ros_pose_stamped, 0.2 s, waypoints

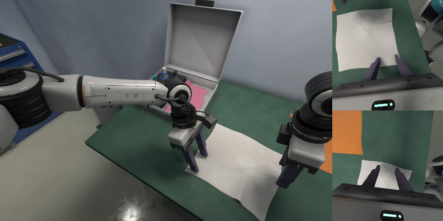R 278 -344 74, -14 -17 -97, -77 64 0, 56. L 359 -136 17, -27 -31 -91, -75 66 0, 55. Base. Head -5 46. Camera 150 -7 483, 69 -6 -72, -9 -100 0
right_pose: {position: {x: 0.2776, y: -0.3437, z: 0.0742}, orientation: {x: 0.420, y: -0.901, z: 0.048, w: 0.101}}
right_gripper: {position: 0.0563}
left_pose: {position: {x: 0.3591, y: -0.1363, z: 0.0174}, orientation: {x: 0.402, y: -0.891, z: 0.086, w: 0.191}}
left_gripper: {position: 0.0553}
base: {forward: 0.0000, left: 0.0000, turn_left: 0.000}
head: {pan: -0.089, tilt: 0.802}

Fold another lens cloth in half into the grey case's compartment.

right_pose: {position: {x: 0.2781, y: -0.3435, z: 0.0739}, orientation: {x: 0.420, y: -0.901, z: 0.048, w: 0.101}}
left_pose: {position: {x: 0.3602, y: -0.1345, z: 0.0184}, orientation: {x: 0.403, y: -0.892, z: 0.083, w: 0.189}}
head: {pan: -0.087, tilt: 0.802}
